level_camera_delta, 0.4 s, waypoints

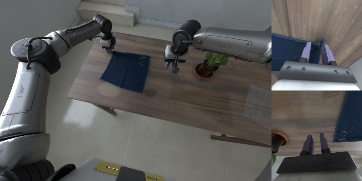R 183 427 315, 0 100 0, -100 0 7, 22. L -174 520 507, 0 100 0, 19 0 98, 34. Base. Camera 568, 0 93 36, 100 0 0

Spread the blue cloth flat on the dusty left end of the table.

R500500500 L502529498500502500500 B500500500
